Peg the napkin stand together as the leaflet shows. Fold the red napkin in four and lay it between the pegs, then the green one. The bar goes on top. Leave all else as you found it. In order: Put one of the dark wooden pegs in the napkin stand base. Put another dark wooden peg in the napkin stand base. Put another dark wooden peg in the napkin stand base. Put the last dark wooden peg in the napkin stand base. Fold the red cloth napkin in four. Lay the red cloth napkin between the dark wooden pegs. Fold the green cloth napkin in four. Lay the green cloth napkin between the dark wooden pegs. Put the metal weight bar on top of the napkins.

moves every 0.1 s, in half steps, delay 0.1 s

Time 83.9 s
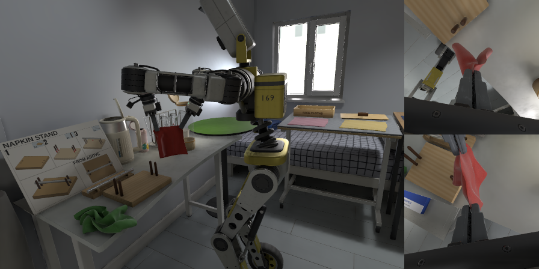C516 R469561514445583490482500598002e493509591 L443561509515599502482500598002e447503437

R494494430497450493500 L512494388495452495500e541500394
R490508427495450493500 L510508386493452495500e549510397
R488514429493450495500 L510516388493452495500e555518404
R488516429490448496500 L511518390493452495500
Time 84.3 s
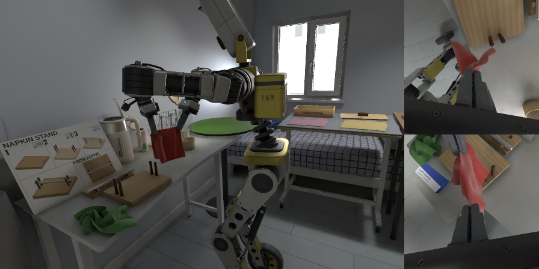C516 R467561498457585469448505585002e491511588 L445562485517598505448505585002e457504413

R488522429490450498500 L511522390491454494500
R488536429488454498500 L511534394489460492500
R490552429487460496500 L511552402490466490500
R491570435487468492500 L509570414488472488500
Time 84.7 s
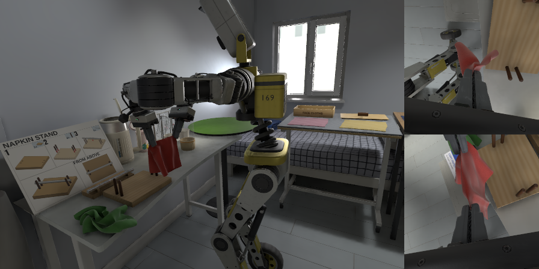C516 R464569482474582449422513561002e489520582 L447569462521598504425514565002e472511397

R492578442490474490500 L505578426488480488500
R494570454492480490500e498548463 L504568444492488490500
R495550469493488493500 L503548462495492493500
R498526486496494497500 L502524480496496497500
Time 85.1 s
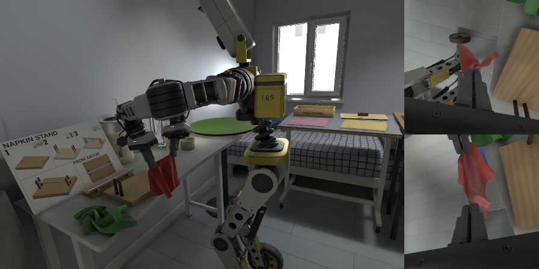C516 R463583472487579440415523548002e489531574 L448584449529596501420524555002e476515393

L501508494
hold
hold
hold
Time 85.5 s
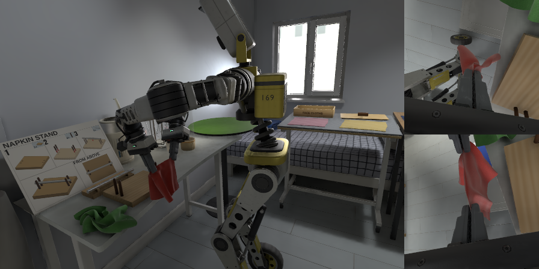C516 R463584471488579440415523547002e489532573 L448585448529596500420524554002e477515393

hold
R500500500
hold
hold
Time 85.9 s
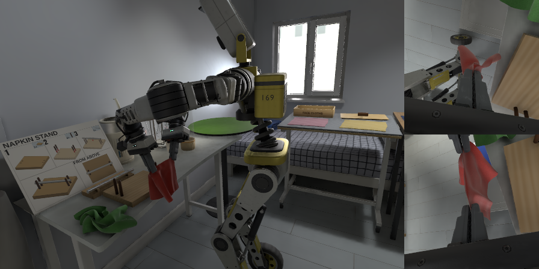C516 R463584471488579440415523547002e489532573 L448585448529596500420524554002e476515393

hold
hold
hold
R500524502498498498500 L498522502498498498500
R493546505499498496500 L491544506497498495500
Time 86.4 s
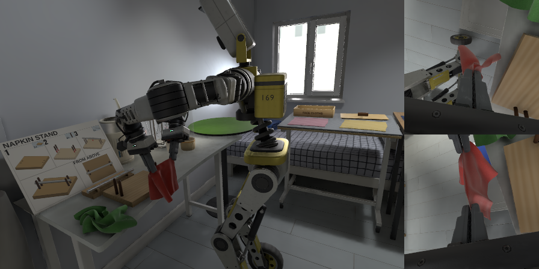C516 R463584471488579440415523547002e489533573 L448585448529596500420524554002e476515394

R468550521499498496500 L466550520497500495500e449500538
R445542537498498498500 L441542536e431498555
R429532548 L427530546e429498567
R422522549 L422522549
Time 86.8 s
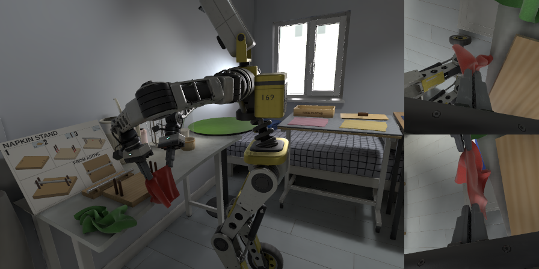C516 R454595477491579439415526545002e491539574 L439595454532595498420528554002e462515405

R420518551504502503500 L418520549501500504500
R420518551505502507500 L418522551503500507500
R422520549505502507500 L422520549505500507500
R425520548503502507500 L425520546505498509500
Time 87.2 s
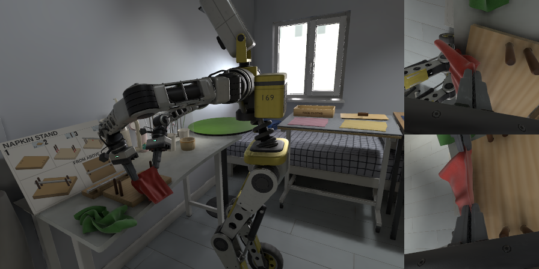C516 R437599488489579440414523547002e491541572 L422600465529596500420525554002e452519421

R427520544503502505500 L430520542503498507500e467516571
R434518541 L434518539
R443514535 L443514535
R454512529500500502513 L454512529500500502514
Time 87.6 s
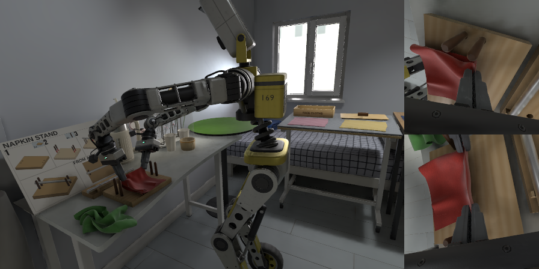C516 R422603498486580442415520548002e490542563 L407604474527596502419522554002e446523437

R473508518 L471508515
R488502508 L486502508
R495498503
R498500502
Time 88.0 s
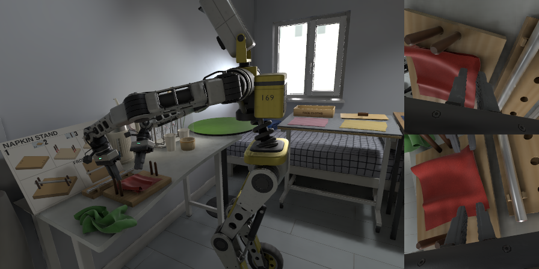C516 R417604501486580441414520547015e490542558 L402605478526596501419521554016e445525443

hold
hold
R485490514507504507500 L483492507503500509500
R477478528512506512500 L467480514505502519500
